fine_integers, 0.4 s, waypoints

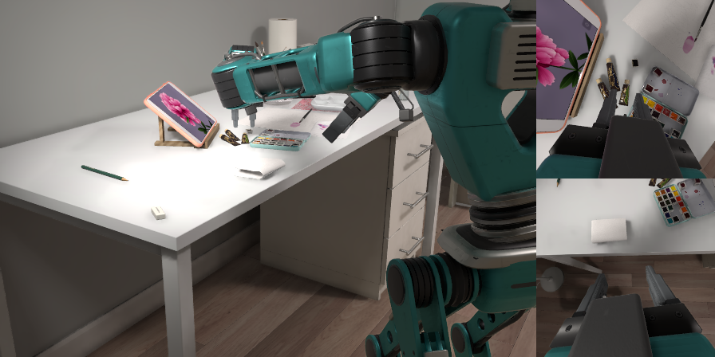R 395 166 846, 37 49 -79, 80 -60 0, 70. L 694 312 800, 54 -10 -84, -18 -98 1, 32. Camera -776 579 1186, 92 -21 -34, -22 -98 0
39479,16556,84619,-24349,-12155,-8450,6962,69350,31180,80003,29466,-2585,8789,3160

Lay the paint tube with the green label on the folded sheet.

39476,16549,84579,-24344,-12153,-8448,6962,69570,31178,79844,29470,-2620,9005,3160
